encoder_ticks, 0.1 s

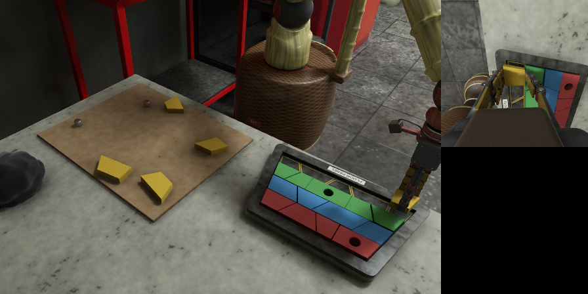R joints -58 30 25 72 0 52 -37, 395 575 80, 1 1 -100, 100 8 1, 50. Torso joints 103. Base. Camera 1138 609 709, -60 -49 -64, -65 76 2
1392,2388,2332,2872,2045,2639,1632,50,103,0,0,2048

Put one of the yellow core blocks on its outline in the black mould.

1392,2394,2333,2869,2045,2634,1632,44,103,0,0,2048
